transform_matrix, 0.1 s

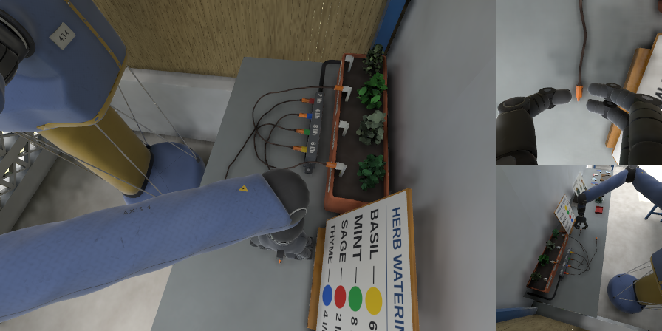R 773 -520 44, -1 0 -100, 100 -8 -1, 24, tips 0 -24 159, 15 23 160, -15 23 160. Base. Camera 769 -656 785, -13 46 -88, 99 9 -10
matrix: 0.081 0.997 -0.008 0.773 0.997 -0.081 -0.005 -0.520 -0.005 -0.007 -1.000 0.044; gripper: 0.024; thumb: 0.000 -0.024 0.159; index: 0.015 0.023 0.160; middle: -0.015 0.023 0.160
base: 0.000 0.000 0.000

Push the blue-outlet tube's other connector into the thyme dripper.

matrix: 0.089 0.996 -0.002 0.773 0.996 -0.089 -0.004 -0.520 -0.004 -0.002 -1.000 0.019; gripper: 0.022; thumb: 0.000 -0.022 0.159; index: 0.015 0.021 0.160; middle: -0.015 0.021 0.160
